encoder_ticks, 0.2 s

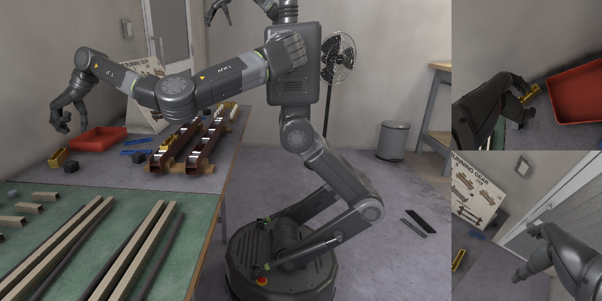R joints 24 108 21 91 107 -93 7, 341 -500 1257, 0 0 -100, 100 0 0, 96, tips 15 -12 123, 21 106 124, 4 106 125, -13 107 122, -28 104 102. L joints 72 35 -50 69 41 -79 36, 667 313 945, -1 0 -100, -97 -25 1, 36, tips 15 -21 124, 24 -72 125, 6 -72 125, -10 -40 66, -21 -40 59. Torso joints 267. Base. Camera 64 1040 1196, 16 -91 -38, -99 -16 -3
2322,3278,2283,3081,3270,993,2129,96,15,-12,123,21,106,124,4,106,125,-13,107,122,-28,104,102,2869,2452,1484,2837,2517,1154,2463,36,15,-21,124,24,-72,125,6,-72,125,-10,-40,66,-21,-40,59,267,0,0,2048

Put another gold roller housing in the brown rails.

2322,3278,2283,3081,3270,992,2129,96,15,-12,123,21,106,124,4,106,125,-13,107,122,-28,104,102,2896,2405,1482,2676,2485,1221,2441,36,15,-21,124,23,-72,125,6,-73,125,-10,-40,66,-21,-40,58,267,0,0,2048
